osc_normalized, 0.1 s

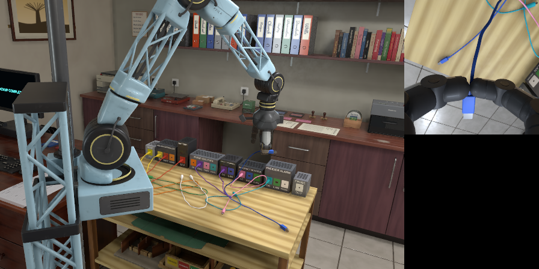R 659 101 1101, 4 4 -100, 39 92 6, 0, tips 0 -15 158, 30 107 170, 0 8 160, -30 107 170. Base. Camera -9 -986 1565, 33 89 -31, 94 -34 4

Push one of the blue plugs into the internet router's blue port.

[0.026, 0.129, -0.058, 0.001, -0.001, 0.139, 1.00, 0.000, 0.000, 0.000, 0.000, 0.000, 0.000, 0.000, 0.000, 0.000, 0.000, 0.000, 0.000, 0.000, 0.000, 0.000]
